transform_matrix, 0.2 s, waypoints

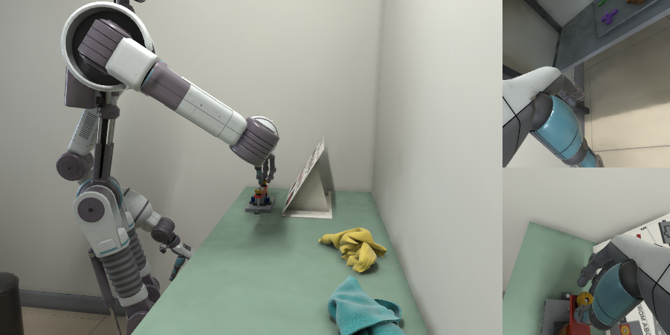R 550 293 877, -1 0 -100, 68 73 -1, 28, tips 19 28 154, 35 78 155, 7 73 153. L 217 303 445, -6 16 -99, -100 -1 6, 119, tips 22 14 152, 30 -130 154, 6 -130 154. Camera 182 -1446 1281, 17 97 -20, 98 -18 0
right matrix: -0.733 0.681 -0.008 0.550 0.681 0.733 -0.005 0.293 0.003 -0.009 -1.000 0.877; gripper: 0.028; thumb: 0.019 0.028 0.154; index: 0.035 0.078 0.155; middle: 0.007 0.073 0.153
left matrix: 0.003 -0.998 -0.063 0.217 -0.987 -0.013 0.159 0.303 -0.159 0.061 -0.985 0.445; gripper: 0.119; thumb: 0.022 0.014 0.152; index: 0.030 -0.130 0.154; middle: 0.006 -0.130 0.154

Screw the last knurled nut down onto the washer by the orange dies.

right matrix: -0.734 0.679 -0.005 0.555 0.679 0.734 -0.003 0.314 0.001 -0.006 -1.000 0.876; gripper: 0.020; thumb: 0.021 0.037 0.153; index: 0.035 0.081 0.155; middle: 0.008 0.075 0.153
left matrix: 0.004 -0.998 -0.063 0.216 -0.987 -0.014 0.157 0.304 -0.158 0.062 -0.986 0.445
